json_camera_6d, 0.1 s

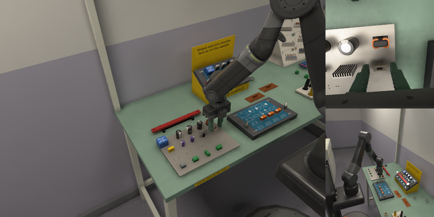R 230 78 961, 8 79 61, 88 -35 33, 39. Base. Camera 693, -8 -79 -61
{"arm": {"position": [0.230, 0.078, 0.961], "rotation": [-0.467, -0.510, 0.722, 0.880, -0.346, 0.326], "gripper": 0.039}, "base": [0.000, 0.000, 0.000]}

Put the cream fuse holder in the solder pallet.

{"arm": {"position": [0.231, 0.086, 0.967], "rotation": [-0.467, -0.510, 0.722, 0.880, -0.345, 0.326], "gripper": 0.039}, "base": [0.000, 0.000, 0.000]}
